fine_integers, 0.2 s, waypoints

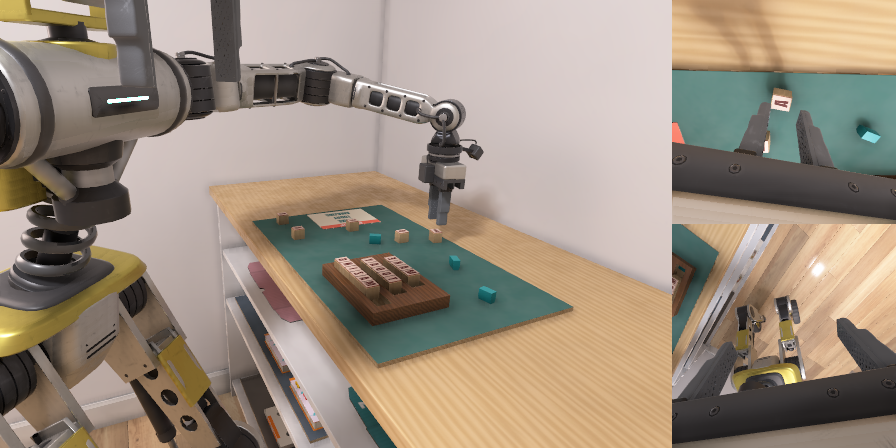R 301 -163 361, 0 0 -100, 0 -100 0, 110. L 480 451 66, -1 0 -100, 47 -88 0, 30. Base. Camera 499 -483 365, -24 91 -33, 97 26 2
30074,-16254,36121,-31403,19,-7,11000,47975,45109,6578,30453,7633,-90,2977,0,0,0

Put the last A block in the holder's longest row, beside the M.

30072,-16285,36100,-31403,20,0,11000,48250,45631,6378,30412,8048,2,2977,-5,0,0
